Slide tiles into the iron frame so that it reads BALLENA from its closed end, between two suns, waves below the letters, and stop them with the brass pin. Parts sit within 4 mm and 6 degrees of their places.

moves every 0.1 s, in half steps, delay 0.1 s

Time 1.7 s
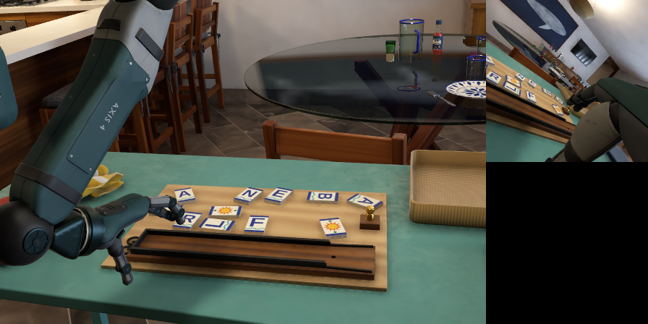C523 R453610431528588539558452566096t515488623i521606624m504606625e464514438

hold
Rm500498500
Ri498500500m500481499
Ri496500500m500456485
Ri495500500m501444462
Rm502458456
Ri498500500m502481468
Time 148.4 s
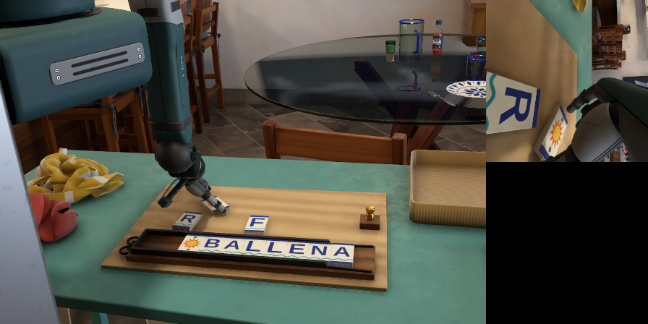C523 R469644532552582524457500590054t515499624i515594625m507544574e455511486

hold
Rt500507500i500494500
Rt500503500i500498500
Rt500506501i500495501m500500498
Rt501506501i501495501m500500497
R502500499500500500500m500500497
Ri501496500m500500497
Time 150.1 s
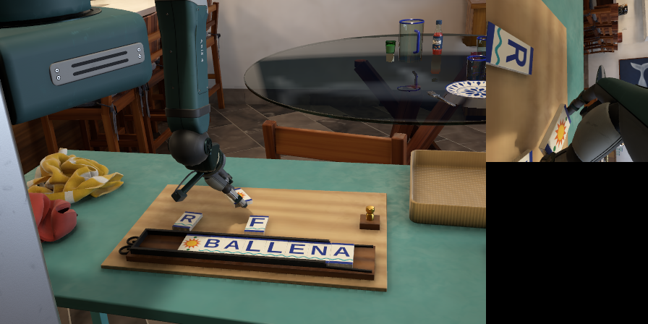C523 R488634515557581516473499596045t515506625i516588626m507544567e472501482

R583500427500524496500
R583502427499524498500
R583502427498524496500
R583500427500524496500
R583500427500526496500
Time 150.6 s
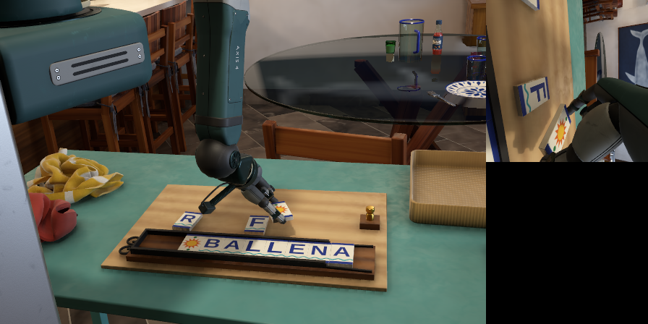C523 R509634495561579504494500600045t515506625i516588626m507544567e489502472

R583500427501526497500
R583500427500526496500
R583500427498524496500
R582500428498524496500
R581500430498524496500
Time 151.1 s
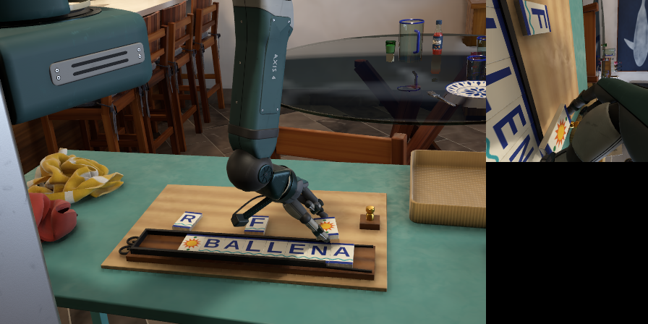C523 R530634476563577489517500599045t515506625i516588626m507544567e504503458

R574502434498522496500
R553510451499516498500
R532514470499510498500
R515512485
hold
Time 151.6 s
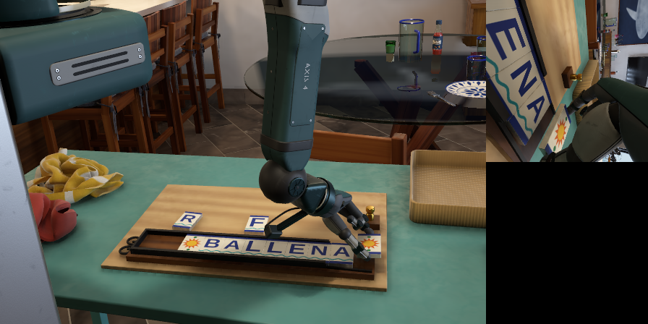C523 R544636464562576480530500595045t515506625i516588626m507544567e510506448

hold
hold
R496510497
R492520497
R487518500501500502500
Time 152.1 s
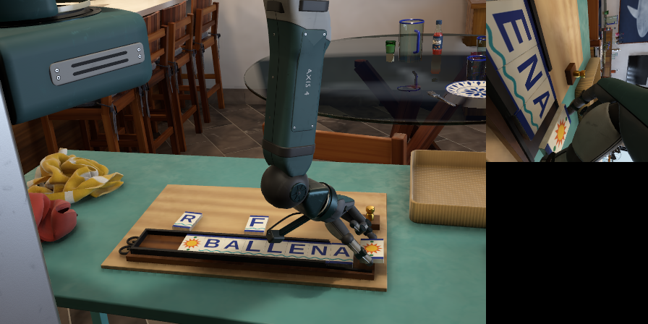C523 R544639463562576480531500595045t515506625i516588626m507544567e510508448

R486510503502500504500
R489502501t500501500i500499500
R496500500t500499500i500501500
Rt500497500i500503500
Rt500497500i500503500
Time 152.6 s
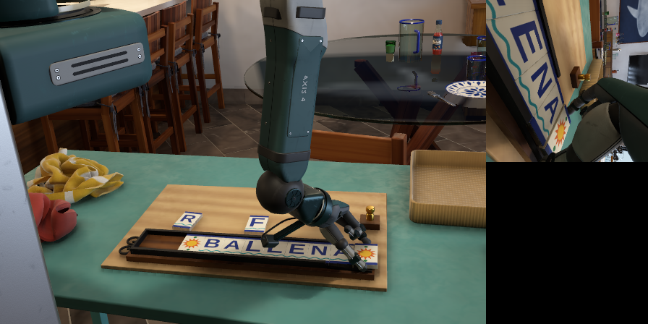C523 R542640463561577480531500595047t515505625i515589626m507544567e509509449

Rt500497500i500503500m500500502
R502500499t500497500i500503500m500500504
R516500496498498492500m500500505
R529502491496496484500t500498500m500500505
R535502488494496480500
R533502489495496482500
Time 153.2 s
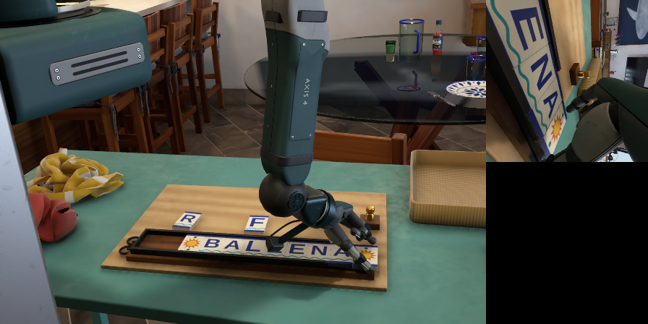C523 R546640462566572480529500596053t515501625i515593626m507543573e510512447

R520500494496498488500
R505500497
hold
Rt500504500i500496500
Rt500510500i500490500
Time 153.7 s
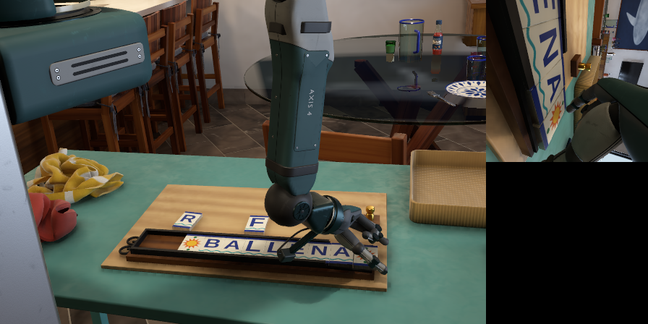C523 R549640461571567480527500596053t515501625i515593626m507543574e510513445

Ri500490500
Rt500499500i500501500
Rt500502500i500498500m500500499
Ri500497499m499500501
Rt500501499i500498499
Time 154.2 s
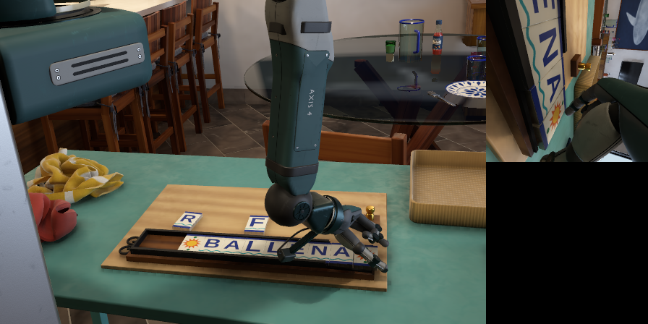C523 R549640461571567480527500596041t515508625i515584626m506543573e510513445

Rt500502500i500498500m500500501
Rt500503499
Rt500502500i500495500m500500499
Rt500503500i500494500m500500497
Ri500498500m499500500
R498500501t500504500i500499500m500500501
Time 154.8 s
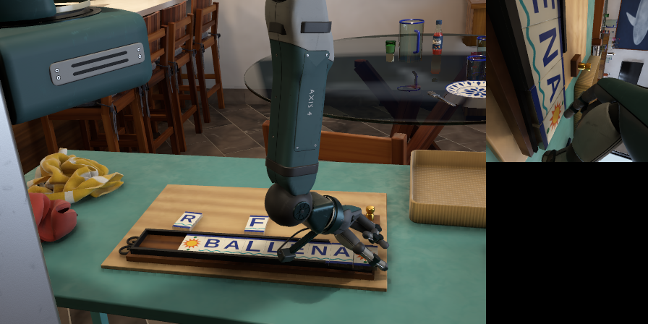C523 R549640461571567480527500596035t515511624i515578625m506544573e510513445

R492500502500498500500i500497500m500500501
R482502505t500503500i500497500m500500501
R470502507503498505500t500501500i500498500
R460500510503498510500t500505500i500496500m500500498
R455500510501498511500i500495499m500500497
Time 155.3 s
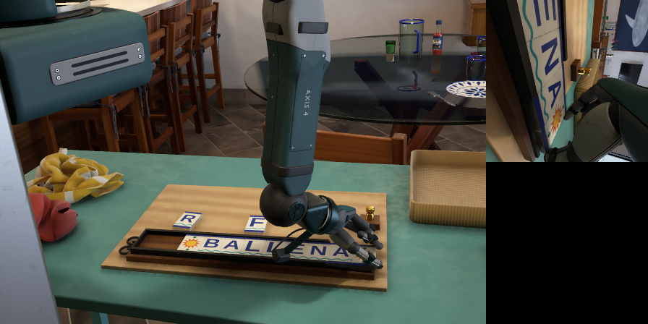C523 R545640462570569481526500596030t514515624i515576625m506543574e509513448

R455500510501498511500t501505499
R455502510504498512500t502505499i501495499m500500497
R456502512504498512500m500500497
R460500510503498510500
R462500509503500510500i500497500m500500498
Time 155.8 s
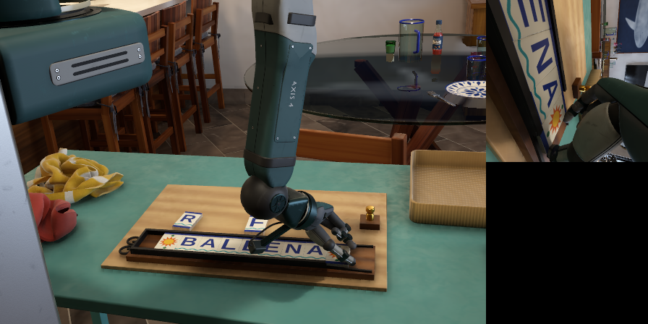C523 R533640465563576484525500597023t514520624i515572625m506543569e506510453

R468500508503500510500t501502500i500497500
R474500507500500509500t501502500i500497500
R478502505501500506500t501503500i500497500
R484502504500500504500
R490500503t502503500i501497500m500501499
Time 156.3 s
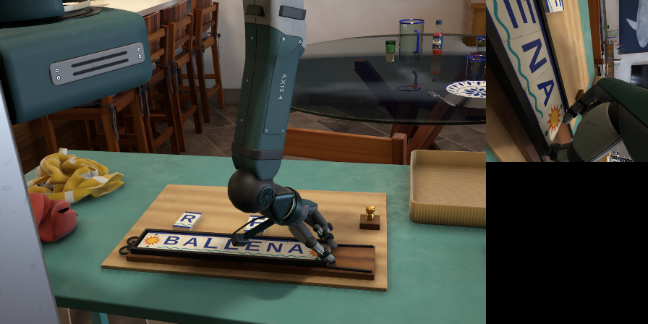C523 R526640467558580486524500597019t513523623i515570625m506543568e504509456

Ri501496500
Rt502502500
R497502499500500500500
Rt502503500i501496499
R504496498500502500500t502501500i501497499m500500502
R508490498t502499501i501500500m500498504
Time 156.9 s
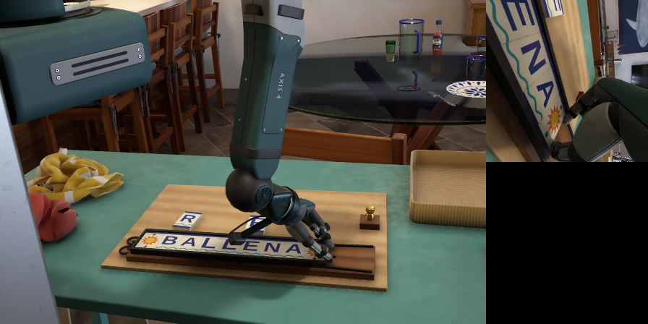C523 R526640467557581486525500597017t514525624i515568625m506544567e505508456

R510474502502504504500t501497501i500503501m500500503
R510462506503508510500m500500502
R520462517509520525500t500499500m500500502
R530470527515536537500m500500502
R537482532521546543500m500500502
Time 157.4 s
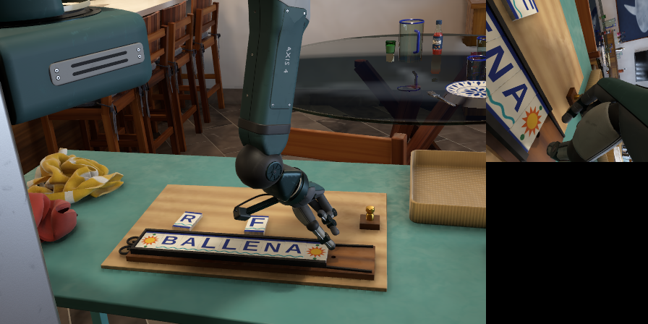C523 R529633470541590484539499592020t515523624i515571626m506543571e506496456

R538492534522550542500m500500502
R537496535524552537500m500500502
R535496536528554532500m500500502
R533498532531556529500
R534500530532556526500m500501501
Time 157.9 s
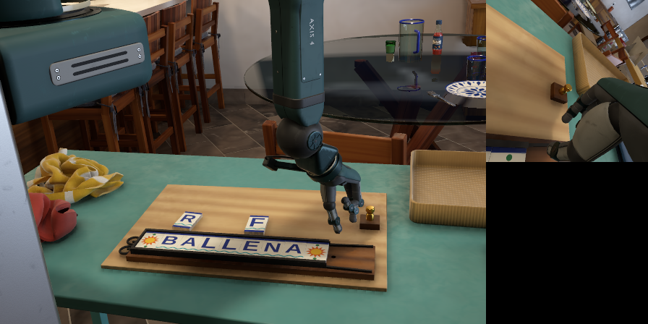C523 R537632480503600497578499563020t515523624i515571626m506543574e507492454

R532500531536556522500
R532500531539554518500
R528502528541552514500
R527504526544552511500
R527504526549548508500
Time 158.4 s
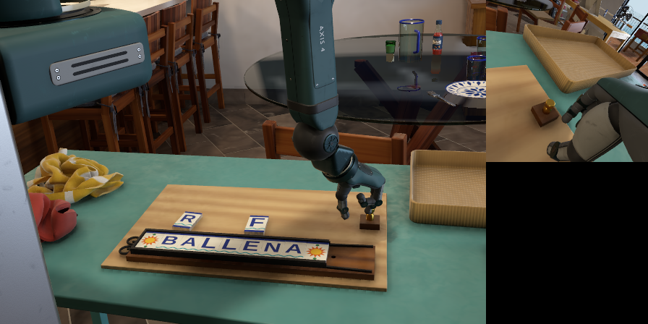C523 R545632489494594534598500518020t515523624i515571626m506544574e508497453

R525504525554544503500
R522506525558540499500
R518508522559534496500
R516508517549526494500
R511504512537516494500
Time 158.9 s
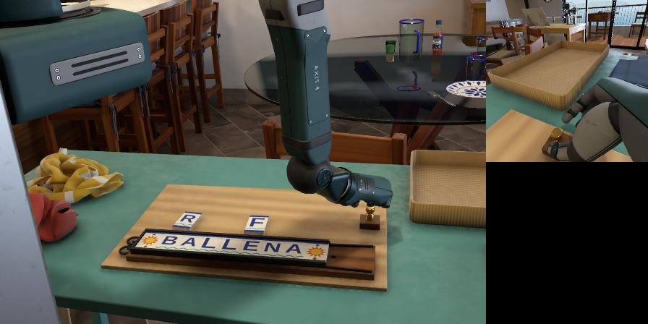C523 R552632497513564576598500483020t515523624i515571626m506544574e506513453

R506502506522508495500
hold
hold
hold
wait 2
R500512500
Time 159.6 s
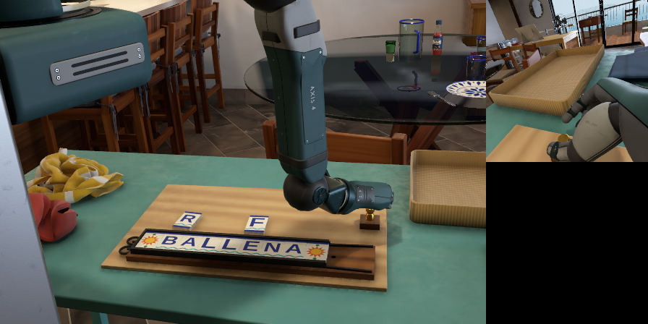C523 R552632498516559579598500481020t515523624i515571626m506544574e505517452

R500522500
R500526500
R500522500
R499514498
hold
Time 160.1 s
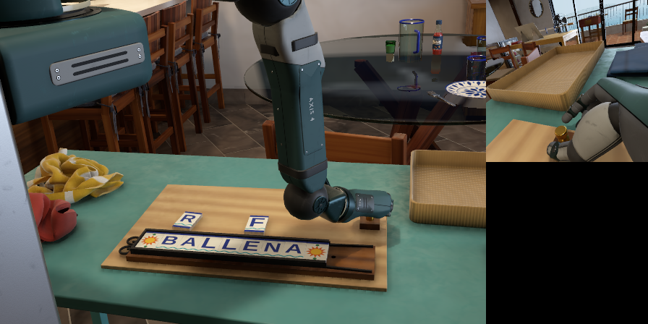C523 R552638498516559579598500481020t515523624i515571626m506544574e503523451

hold
Rt500505500i500493499
hold
hold
Rt500504500i500495500
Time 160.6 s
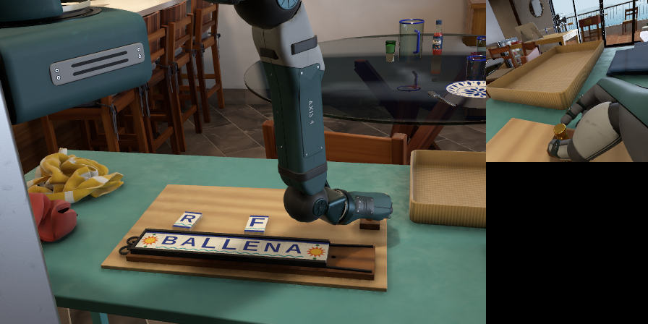C523 R552638498516559579598500481013t515527624i515565625m506544574e503523451

Rt500504500
Rt500504500i500496500
Rt500504500i500495500
Rt500504500i500495500
R500498500t500501500i500499500
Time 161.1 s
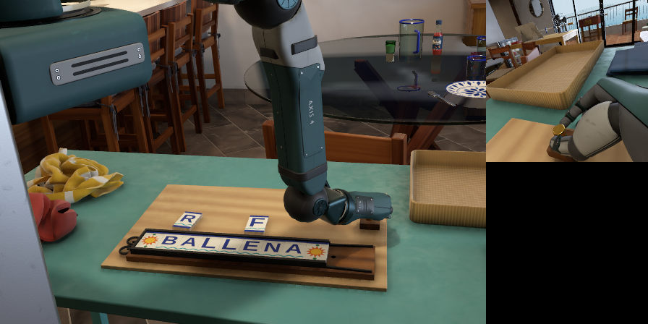C523 R552638498516559579598500481007t515531625i515561626m506544574e503523451

R500488500t501504498i501495498m500500499
R500474500t501506498i501494497m500500497
R496460493t501508498i501493498
R488456481500502500500m500500497
R471470461501504502500m500500497
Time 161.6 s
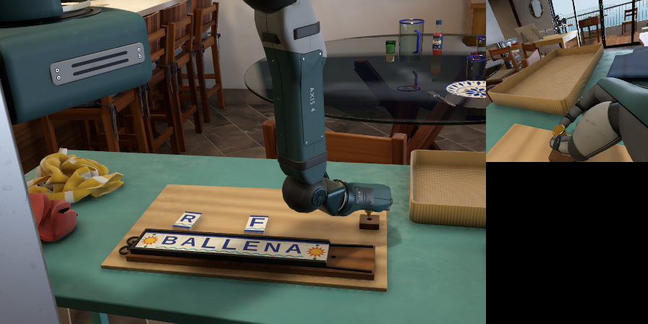C523 R551631496516559579598500480006t515532624i516560625m506544571e505515452

R454488443503506501500i501493498m500500497
R446498431502506499500
R444500428500506500500m500500497
R444502428500506500500
R444502428500508500500
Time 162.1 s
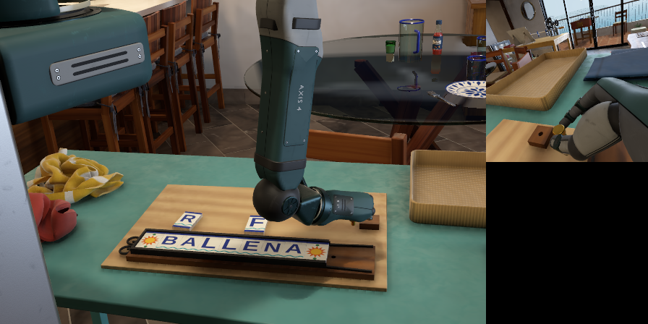C523 R538629478521559578597500474006t515532624i516560625m506544567e508513449

R446506431500508500500m500500497
R452508439500508500500
R468520460
R486526482
R495520496
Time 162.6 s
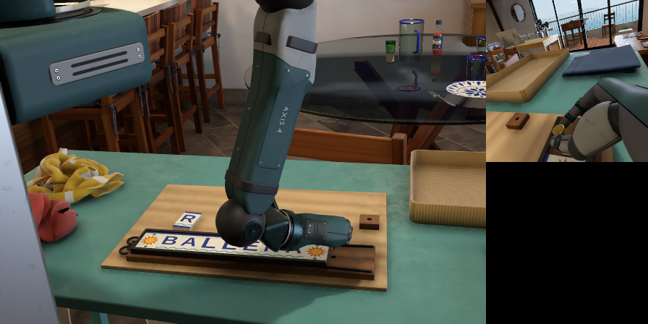C523 R528633465525559577595500469006t515532624i516560625m506544564e509520444

hold
hold
hold
R502502499
R504506498
R504510498502502499500
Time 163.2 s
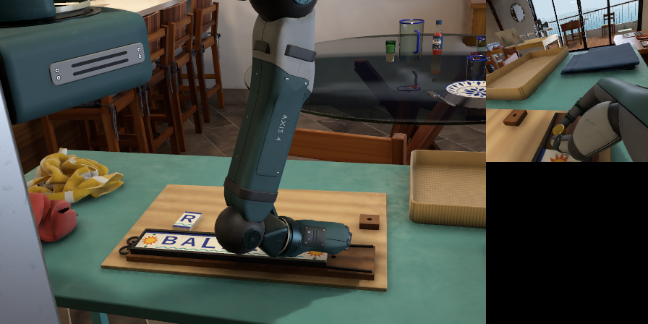C523 R528634465525559577595500469006t515532624i516560625m506544564e509521444

R502512499
R500512500500500500500
R500512500
R500512500
hold
